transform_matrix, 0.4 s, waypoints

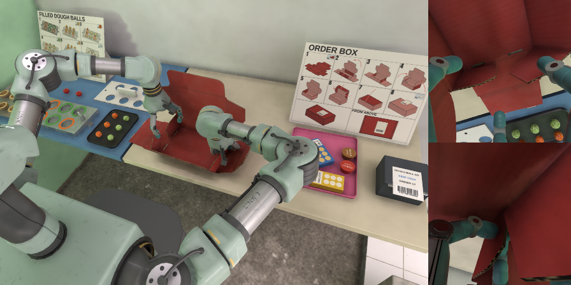R 567 -114 823, 39 -1 -92, 4 100 1, 0, tips 0 -10 132, 5 4 132, -5 4 132. L 543 120 900, 0 0 -100, -99 -13 0, 100, tips 0 58 146, 50 -29 146, -50 -29 147. Base. Camera -16 -370 1593, 58 30 -76, 37 -92 -8
right matrix: -0.921 0.039 0.388 0.567 0.039 0.999 -0.010 -0.114 -0.388 0.006 -0.921 0.823; gripper: 0.000; thumb: 0.000 -0.010 0.132; index: 0.005 0.004 0.132; middle: -0.005 0.004 0.132
left matrix: 0.126 -0.992 0.001 0.543 -0.992 -0.126 -0.002 0.120 0.002 0.000 -1.000 0.900; gripper: 0.100; thumb: 0.000 0.058 0.146; index: 0.050 -0.029 0.146; middle: -0.050 -0.029 0.147
base: 0.000 0.000 0.000

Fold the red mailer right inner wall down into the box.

right matrix: -0.926 0.043 0.376 0.565 0.041 0.999 -0.012 -0.114 -0.376 0.004 -0.927 0.814; gripper: 0.012; thumb: 0.000 0.006 0.119; index: -0.014 -0.008 0.110; middle: 0.017 -0.009 0.109
left matrix: 0.125 -0.992 0.000 0.543 -0.992 -0.125 -0.002 0.120 0.002 0.000 -1.000 0.899; gripper: 0.088; thumb: 0.000 0.088 0.139; index: 0.031 -0.018 0.147; middle: -0.031 -0.018 0.147
